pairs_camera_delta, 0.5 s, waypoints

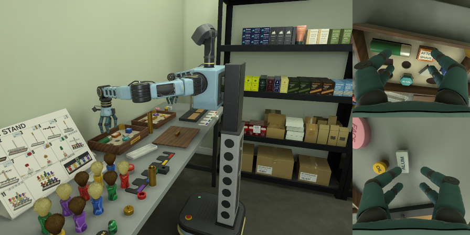R -36 -136 2050, 2 96 29, 57 -25 78, 35, tips 19 -25 131, 19 25 131, -19 26 131, -19 -26 131. L -396 64 1363, 2 95 30, 23 -30 93, 73, tips 19 45 131, 19 -45 131, -19 -45 131, -19 45 131. Base. Camera 553, -1 -95 -30

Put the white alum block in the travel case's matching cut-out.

R: position x=+6 y=-4 z=-5 rotation rx=+0.3 ry=-0.1 rz=+0.4 grip=+1 thumb thumb_x=+0 thumb_y=+0 thumb_z=+0 index index_x=+0 index_y=+0 index_z=+0 middle middle_x=+0 middle_y=+0 middle_z=+0 ring ring_x=+0 ring_y=+0 ring_z=+0 | L: position x=+5 y=-2 z=-6 rotation rx=+0.3 ry=-0.1 rz=+0.3 grip=-1 thumb thumb_x=+0 thumb_y=+0 thumb_z=+0 index index_x=+0 index_y=+0 index_z=+0 middle middle_x=+0 middle_y=+0 middle_z=+0 ring ring_x=+0 ring_y=+0 ring_z=+0 | base forward=+14 left=-5 turn_left=+1.9
